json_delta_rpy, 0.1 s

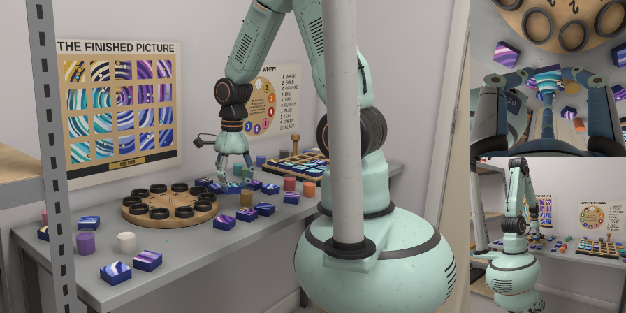R 305 -39 936, -1 2 -100, 13 -99 -2, 49, tips 0 -33 146, 28 17 146, -28 16 146. Base. Camera -272 890 1297, 50 -83 -25, -85 -52 2

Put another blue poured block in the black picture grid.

{"arm": {"position": {"x": 0.6, "y": -27.3, "z": 0.2}, "rotation": {"roll": 0.1, "pitch": 0.1, "yaw": 1.5}, "grip": 0.24}}
